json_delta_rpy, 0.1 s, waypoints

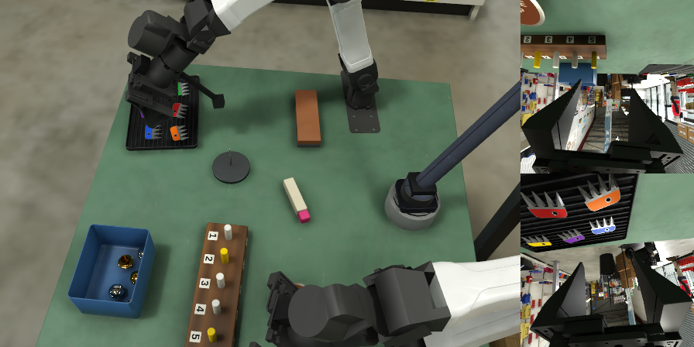R 523 -206 81, 64 4 -76, -8 100 -1, 75. L 298 307 129, 75 -13 -65, 28 95 13, 75. Camera 319 516 889, -2 -57 -82, -100 3 0

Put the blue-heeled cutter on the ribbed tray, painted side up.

{"right": {"position": {"x": -6.7, "y": -0.9, "z": 14.1}, "rotation": {"roll": 0.1, "pitch": -1.2, "yaw": -0.1}}}
